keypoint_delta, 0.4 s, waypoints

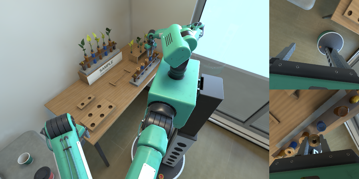R 151 813 1186, -1 100 0, 88 1 47, 32. L -239 630 212, 0 100 0, 35 0 94, 110. Base. Camera 1852, 0 75 66, 100 0 0

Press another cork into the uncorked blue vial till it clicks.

R518523531509500506492500495 L500500501500500499500500499 B500500500
